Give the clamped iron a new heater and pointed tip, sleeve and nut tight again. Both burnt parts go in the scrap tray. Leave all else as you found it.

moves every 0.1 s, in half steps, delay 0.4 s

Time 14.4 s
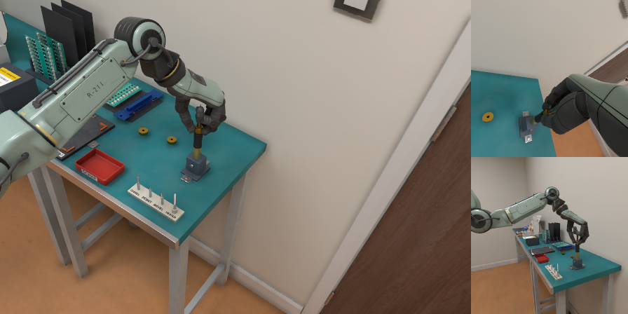C543 R496639417500600499592500538009t521542648i531570650m508571649r487549571e417607339

R502498499501436502500
R502498499500434500500
R502500499500430500500
R502500499501428502500
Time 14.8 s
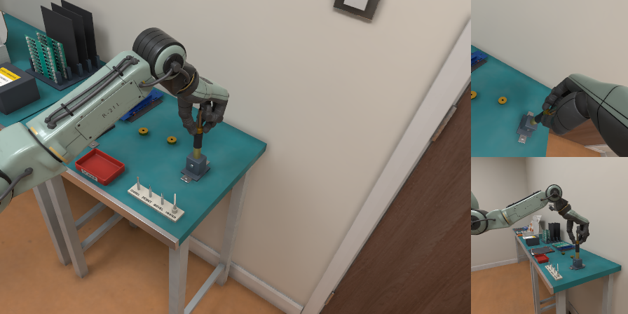C543 R496639417500600500563500578009t520542648i531569649m508570649r487550568e421607335

R503498501501428502500
R503500501501426502500
R503500501498424501500
R501498502498424501500
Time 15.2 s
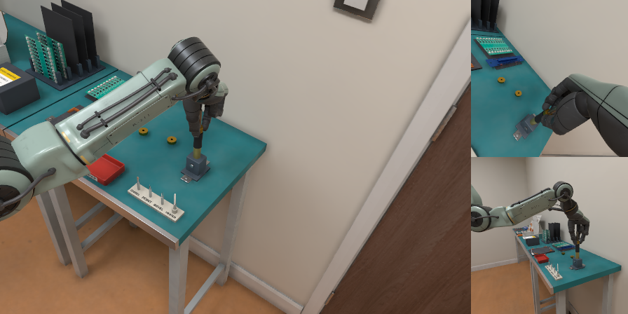C543 R496639417501600500516500599009t520541648i531569649m508570649r486552568e430603336

R501498502498428501500
R501498502500436500500t499519493i499491497r500500499
R501498502500442500500
R501498502498454501500t500510497i499496498m500496498
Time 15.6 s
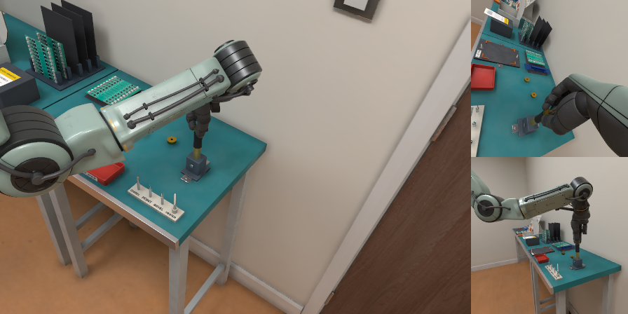C543 R496639417500600500460500592009t520541648i531569649m508570649r486552568e443593343

R499498503498470501500t501500500i499500500m500499500r500500501
R499498503498486501500t500499500i499501500m500501500r500500501
Ri499501500
R498500501497498499500t499500500m500501500
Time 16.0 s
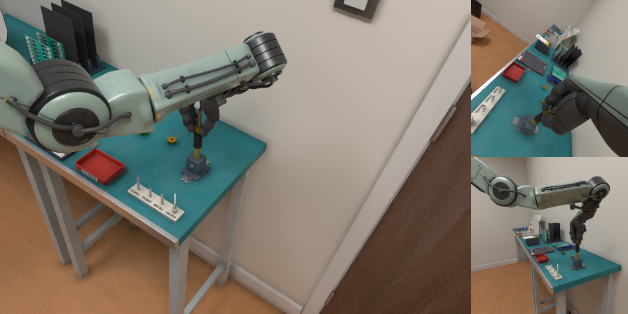C543 R497639417500600501421500561009t520541648i531568649m508570649r486552567e454579352

Rt499500500i500501500m500501500
Rt499497500i500504500m500505500
R500500500500504500500t500497499i500505500m500504500
R500500500500510500500t500497499i500503500
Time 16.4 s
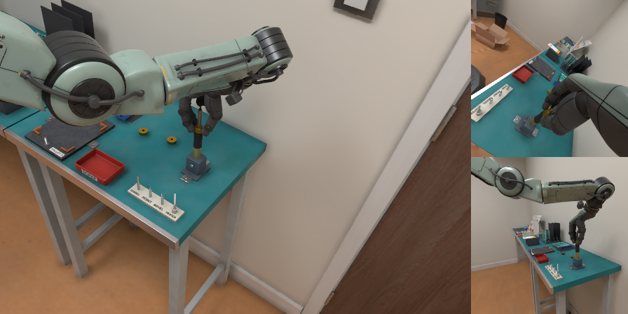C543 R497639417500600501413499549013t521539648i531571650m508571650r486552568e457573356

R499500498500522500500t500499500i500502500m500502500r500499502
R500500500500538500500i500502500r500498506
R499500498500552500500r500499506
R499500498500560500500m500501500r500499507
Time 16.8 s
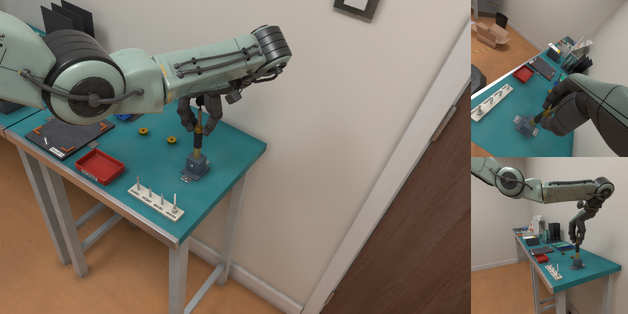C543 R496639418500600500413500550019t520536648i530574650m508575650r486552568e457573356

R499500498500568500500r501499506
R497500499500574500500t500499500i500501500
R497502499502576499500r500499503
R498502501502574499500
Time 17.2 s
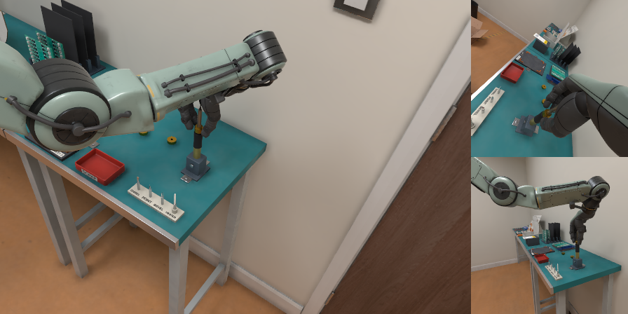C543 R497639417500600500430500571022t520535648i530577650m508577650r486550573e452583350

R498500501500572500500
R498500501500572500500
R498502501499570498500
R498502501499566498500
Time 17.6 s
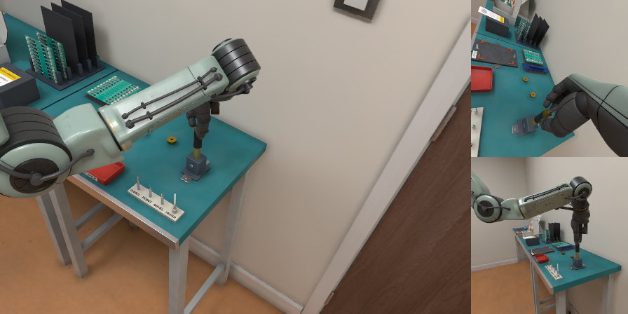C543 R496639417500600500478500598024t520535648i531578650m508577650r487549579e439597340

R499500503500564500500
R499500503500564500500
R499502503497564499500
R498502501497564499500
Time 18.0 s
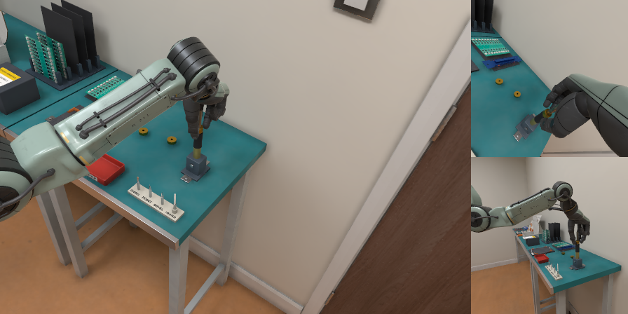C543 R496639417500600500533500594024t520534648i531578650m508578650r486548580e426605335

R498502501497564499500
R499502503497564499500
R499500503498566501500
R501500502500568500500
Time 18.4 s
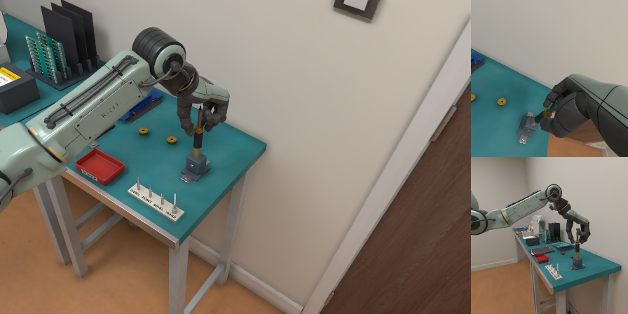C543 R496638417499600501574500567024t520534648i531578650m508578650r486548580e419607335

R501500502497572499500t500502500i500498500m500497500
R499502503498574501500t500504500i500496500m500496500
R499500503498574501500m500496500
R501500502496572501500i500496500m500496500
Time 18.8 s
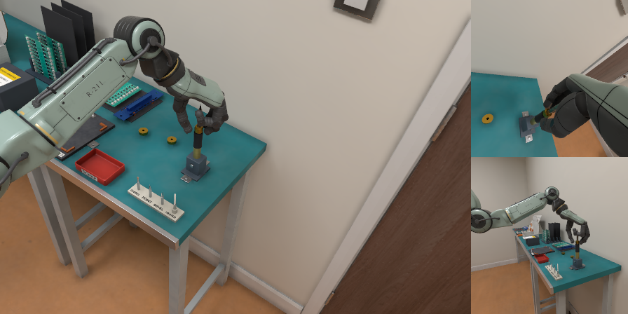C543 R496639417499600501597500523024t520534648i531578650m508578650r486548580e417606341

R501498502498560501500t499503500i500496500m500496500
R501500502498542501500i500496500m500496500
R498500501t500503500i500496500m501500500
R498498501498496501500t500501500i500499500m500499499
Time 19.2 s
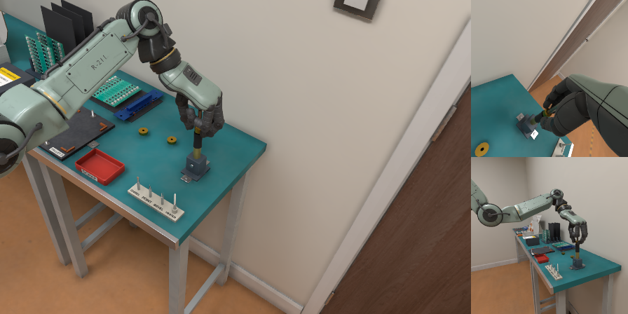C543 R496639418500600501595500467018t520537648i531575650m508574650r486548580e420600352

R497500499500472500500t501509497i499496498m500494497r500500498
R497500499500448500500t502513495i499493497m499491496r500500496
R499500498500434500500t502514496
R499500498500426500500t501514495i498492497m499491496r500500496
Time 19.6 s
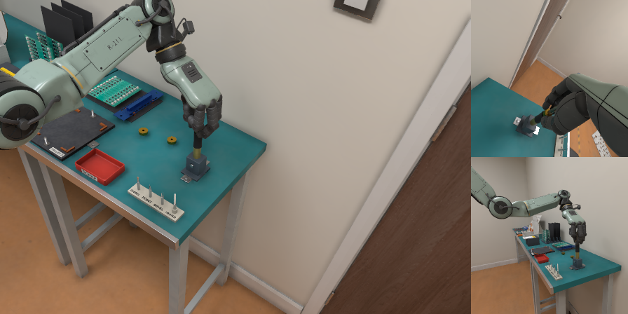C543 R496639418500600500579500439013t519539648i531571650m508572650r486548580e424593361

R499498498500424500500t500516495i498492497r500500497
R500498500500426500500t500517494i498491497m500491496r500500497
R500500500502430499500r500501497
R499500498503432501500r500501497
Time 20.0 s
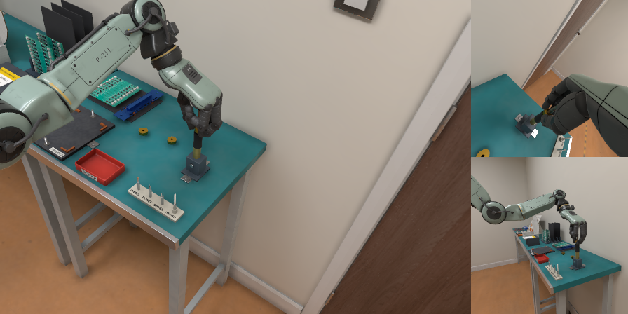C543 R496639418500600500595500469010t521542647i531570649m508571649r486549576e420600352

R499498498501434502500
R500500500500436500500r500501497
R500500500502436499500
R502498499503436501500
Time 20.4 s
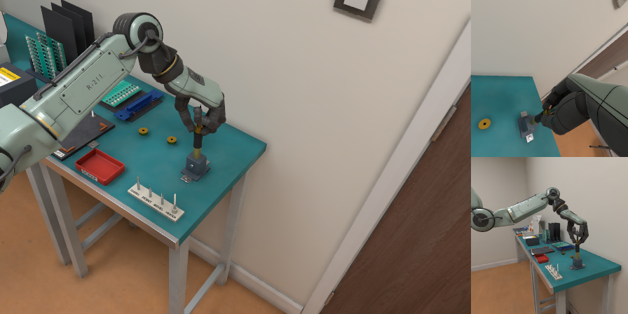C543 R496639418500600499597500525009t521542648i531570649m508570649r486549573e417606341

R502500499501436502500t500517494r500502498
R500500500500436500500
R500498500500434500500
R502500499501432502500
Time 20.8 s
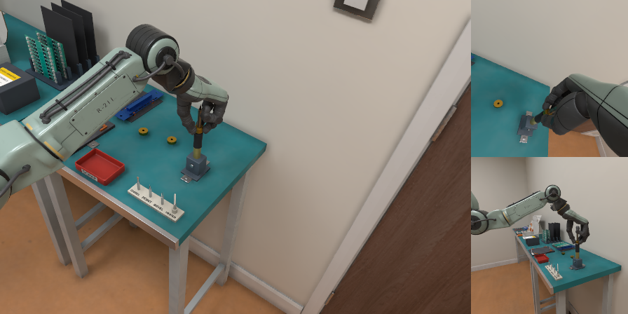C543 R496639417500600499573500569009t520542648i531570649m508570649r486550569e419607335

R502500499501430502500
R501500502500426500500
R501500502500424500500
R501500502498424501500
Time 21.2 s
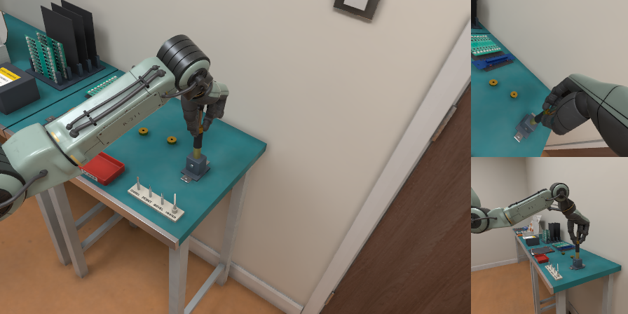C543 R496639417501600500531500595009t520542648i531569649m508570649r486552567e427605335

R501500502498426501500
R501498502501428502500
R501498502499434503500
R501500502498442501500
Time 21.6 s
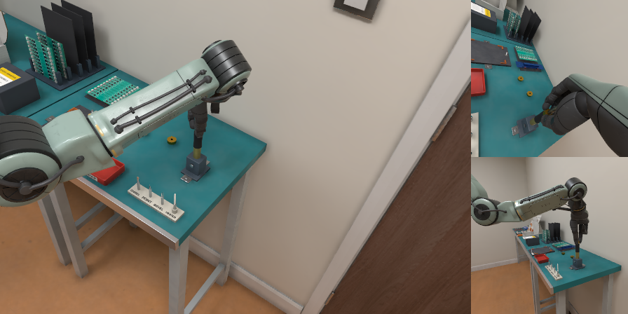C543 R496639417501600500475500597009t520541648i531569649m508570649r486552567e439597340

R499498503499454498500t500510497i499496499m500495498
R499498503499470498500t500501500i500499500m500499500
R499500503498484501500t500499500i500501500m500501500
R498500501498494501500
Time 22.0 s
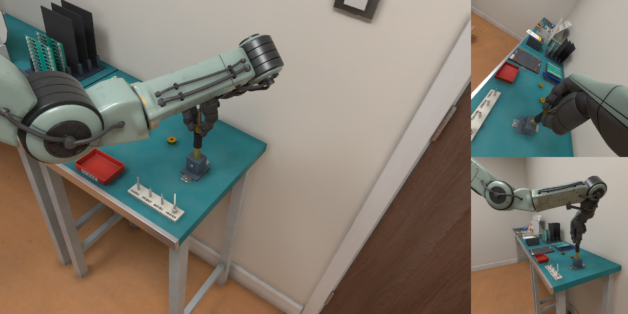C543 R497639417500600501428499570009t520541648i531569649m508570649r486552567e452583350

Rt499500500i500501500m500501500
Rt499500500i500501500m500502500
Rt499497500i500504500m500504500
R500500500500502500500t499497499m500504500
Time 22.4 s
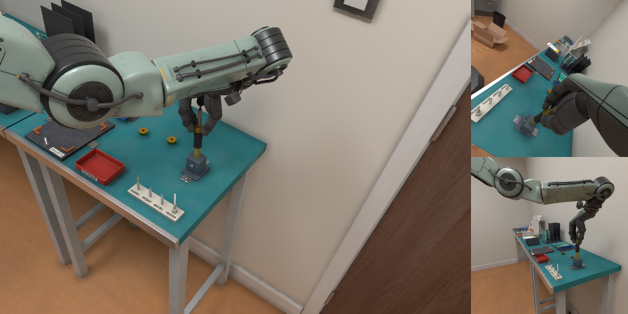C543 R497639417500600501413499550012t521539648i531570650m508571649r486552567e457573356

R500500500500510500500i500502500
R500500500498522501500t500499500i500502500m500502500r500498503
R500500500500536500500i500502500m500502500r500497507
R499500498499550498500t500500501r500497508
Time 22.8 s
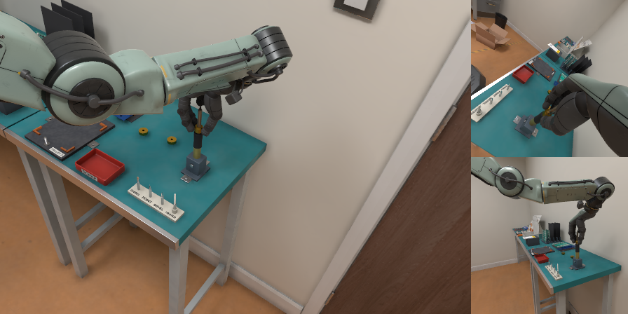C543 R496639417500600500413500549016t520538648i531572649m508573649r486552567e457573356

R497502499500562500500i500502500r500498508
R497500499500568500500t500499500r500499506
R499500498500572500500
R500502500502576499500
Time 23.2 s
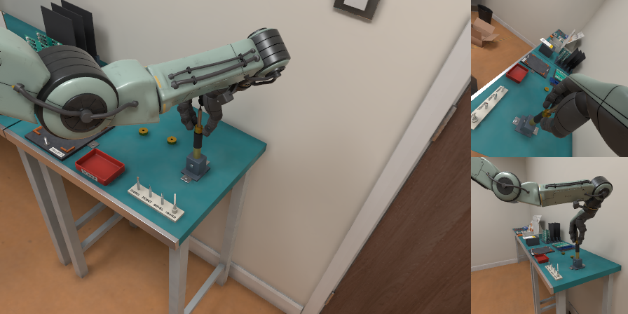C543 R497638418500600500422500563022t520535648i531576649m508576649r486550570e454579352

R498502501502576499500
R497500499500574500500r500500501
R498500501499572498500
R498502501499570498500
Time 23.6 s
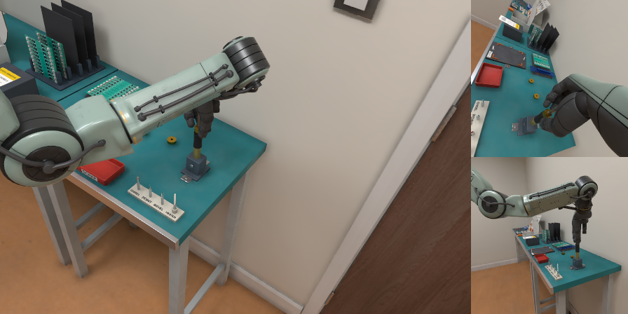C543 R496638417500600499463500593024t520535648i531577649m508577649r486548579e443593343

R498502501500568500500
R498500501500564500500
R499500503499562498500
R499502503497562499500
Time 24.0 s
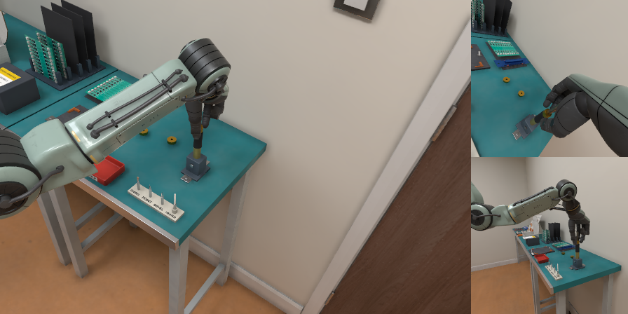C543 R496638417500600500520500598024t520534648i531577649m508577649r486548580e429603336

R499502503497564499500
R499502503497564499500
R499502503500564500500
R499500503500566500500
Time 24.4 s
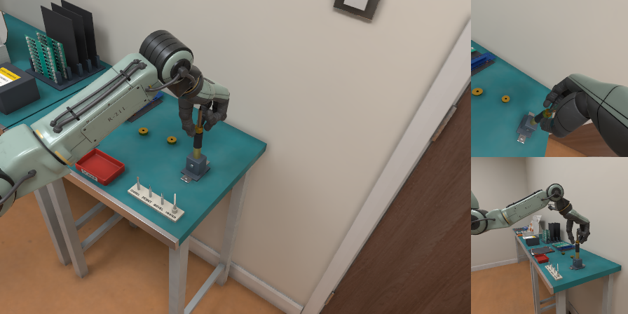C543 R496638417499600501565500576024t520534648i531577649m508577649r486548580e420607335

R499500503497570499500
R501500502497572499500t500502500i500498500m500498500
R501502502498574501500t500503500i500497500m500496500
R501500502498574501500i500497500
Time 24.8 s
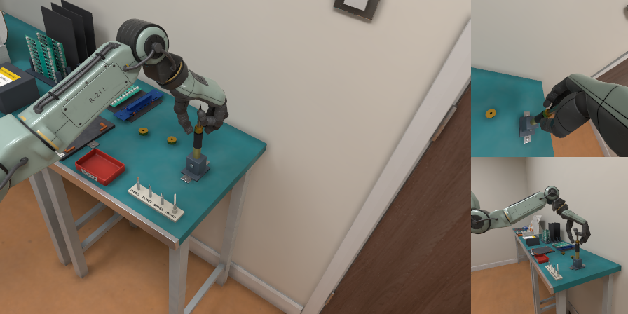C543 R496639417500600501593500536024t520534648i531577649m508577649r486548580e417607338

R499500503498572501500t500503500i500496500m500496500
R498500501499560503500m500496500
R500498500499542503500t500503500i500496500m500496500
R500498500498520501500i500499500m500501500
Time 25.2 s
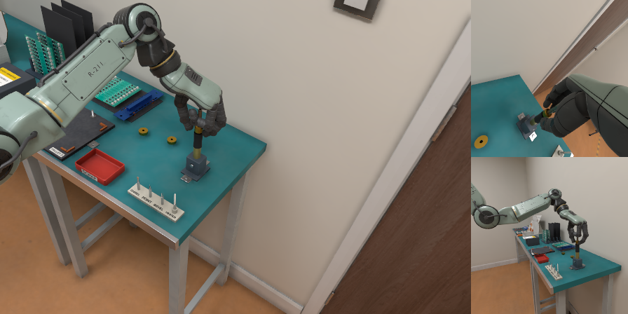C543 R496639418500600501598500481021t520536648i531576650m508576649r486548580e419602349

R498500501498496501500t499503501i500501501
R498500501498470501500t500502500i499499500m500497499
R499500498498448501500t501509497i499494498m500492497r500501497
R499500498500434500500t502515494i498491497m499489496r500500496
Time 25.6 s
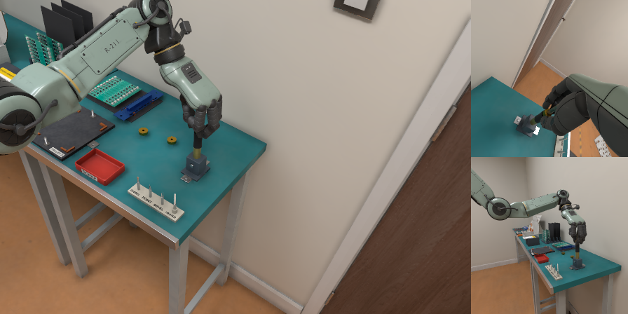C543 R496639418500600501580500440014t520539648i531572650m508572650r486548580e424594360

R500500500502426499500t501519493i498490496m499489495
R500498500502426499500m499491496r500500497
R500498500500428500500i499490497m500491497r500500497
R500500500500430500500r500500497
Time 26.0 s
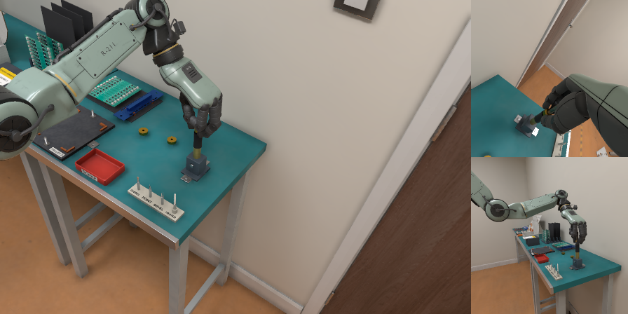C543 R496639418500600499590500457012t520541649i531572650m508571650r486548579e421597356

R500500500502432499500i499491497r500501497
R499500498503434501500m500491496r500501497
R500500500501436502500
R500500500500436500500r500501497
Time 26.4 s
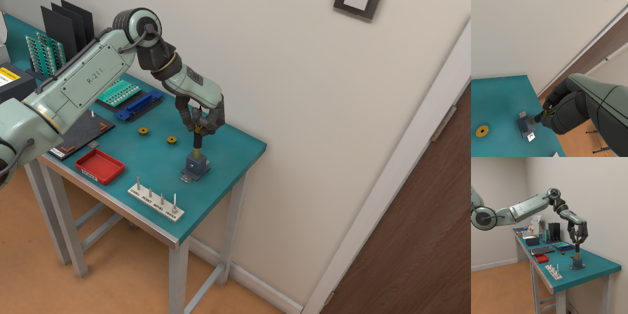C543 R496639417500600499599500512009t521541648i530571649m507569649r486549575e417605343

R500500500500436500500
R500500500501436502500
R500500500501436502500t500519493r500501498
R500500500500434500500
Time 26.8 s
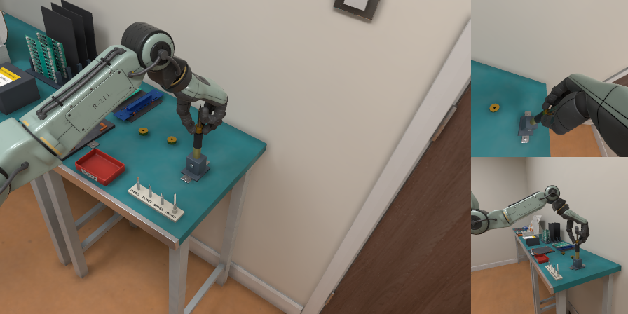C543 R496639417500600500581500559009t520541648i531570649m508569649r486549571e418607336

R500500500500432500500
R500500500501430502500
R500500500501426502500
R501500502501424502500
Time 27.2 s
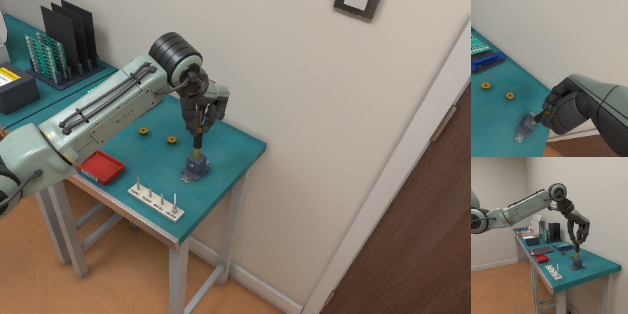C543 R496639417500600499543500590009t520541648i531570649m508569649r486550569e424605335

R501500502500424500500
R500498500500426500500
R498498501498430501500
R499500503498434501500
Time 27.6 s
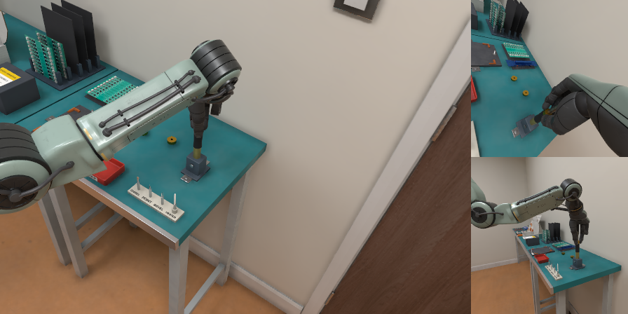C543 R496639417500600500490500599009t520541648i531570649m508569649r486551567e436599339

R498498501500442500500
R498498501500454500500t500511497i499496499m500496498
R498498501498470501500t500501500i500499500m500499500
R498498501498484501500t500499500i500501500m500501500
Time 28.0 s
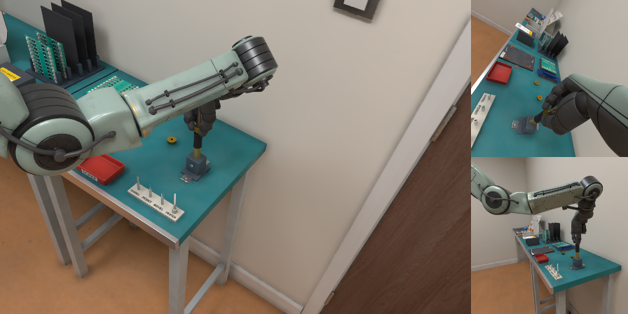C543 R497639417500600500438500578009t520541648i531570649m508569649r486551567e449586347

hold
Rt500500499i500501500m500501500
R500500500499500498500i500502500m500502500
Rt500497500i500504500m500505500
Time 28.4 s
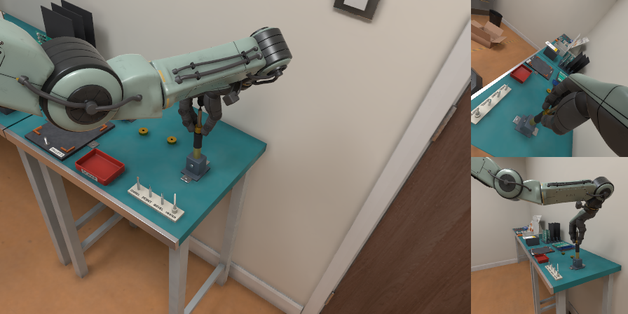C543 R497639417500600500414499551011t520540648i531570650m508569649r486551567e457574355

Rt500497500i500504500
R499500498500502500500t500497500
R499500498500508500500t500499500i500502500m500503500r500498504
R500500500500520500500i500502500r500497507
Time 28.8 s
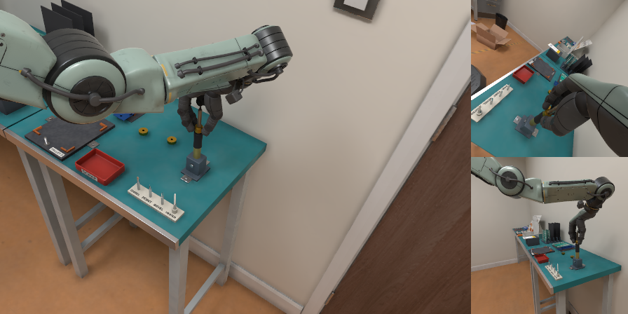C543 R496639417500600500413500549014t520538648i531571649m508571650r486551567e457573356

R500500500500534500500r501497508
R500500500500548500500r500499507
R499500498502560499500r500500505
R499500498502566499500r500501504
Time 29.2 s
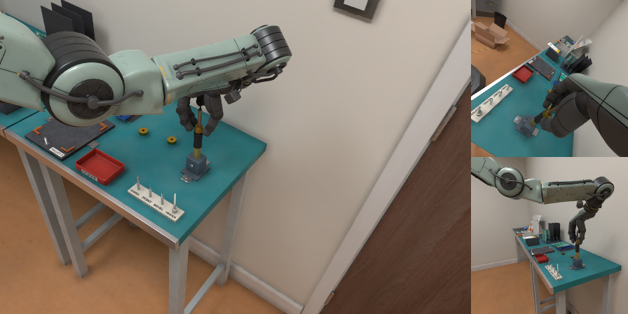C543 R496639417500600500414500551021t520535648i531575649m508575649r486551568e457574355

R497500499500572500500
R498500501500576500500
R498502501500576500500
R498502501500574500500
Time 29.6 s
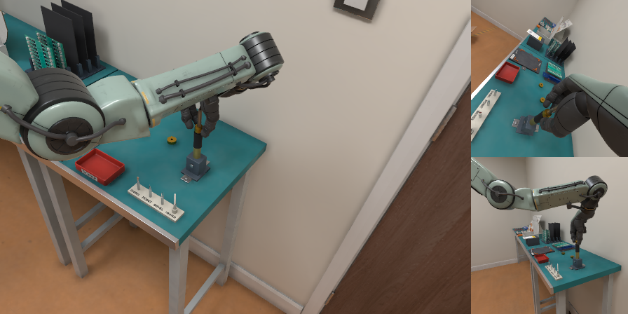C543 R497639417500600500437500578023t520535648i531577649m508577649r486548577e450586348

R498500501502572499500m501501500
R498500501501570497500
R498502501499568498500
R498502501499564498500
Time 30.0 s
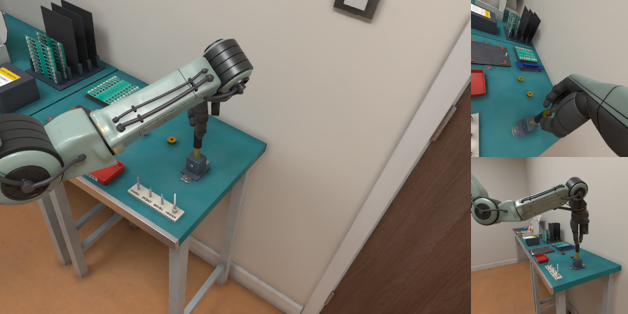C543 R496638417500600499490500599023t520535648i531577649m508577649r487549580e436599339

R499500503500564500500
R499502503498564501500
R501502502497562499500
R498502501497564499500
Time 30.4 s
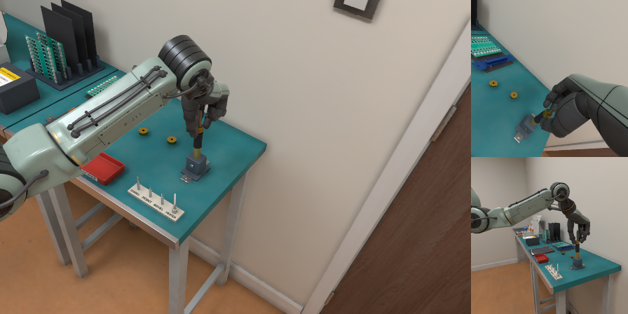C543 R496638417500600500543500590023t520535648i531577649m509578650r487549580e424605335

R498500501498566501500
R499500503498566501500
R501502502497568499500
R501502502497570499500i500499500m500498500
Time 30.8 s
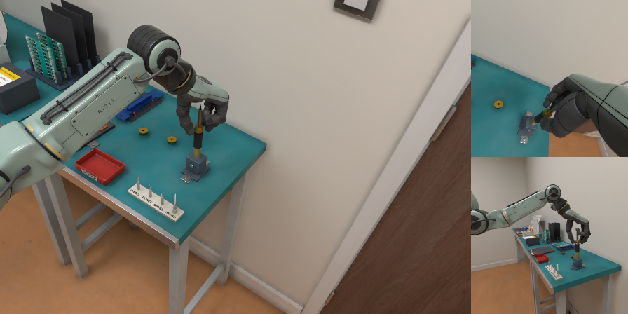C543 R496638417500600501580500560023t520535648i531577649m509578650r487549580e418607336

R499500503498574501500t499503500i500496500m500496500
R499500503498574501500m500496500
R499500503498572501500i500496500m500495500
R501500502498564501500t500503500i500496500m500495500
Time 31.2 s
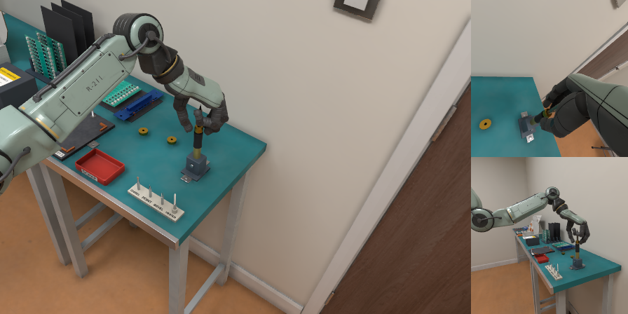C543 R496638417500600501599500512023t520535648i531577649m509578650r487549580e417605342

R501500502498546501500i500496500m500495500
R498500501498524501500t500503501i500496501m500501500
R498498501498500501500t500498500i499498500
R498500501499476503500t501504499i499498499m499496498r500500499
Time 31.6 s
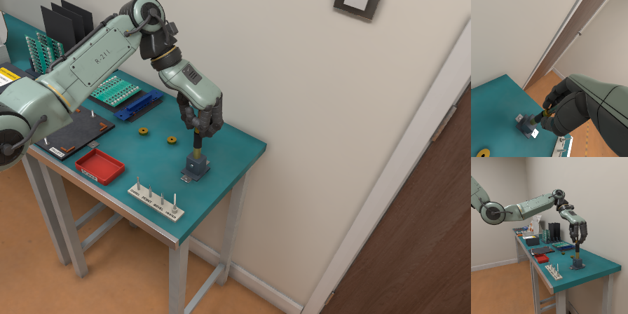C543 R496639418500600501590500457017t519538648i531573650m509574650r487549580e421598355

R499500498499452503500t501510496i498495497m499492497r500500496
R499500498500436500500t501512496i499494497m499491497
R497500499502428499500t501513496i499493497m500492497r500500496
R497500499500426500500t501515495i499492497r500500497
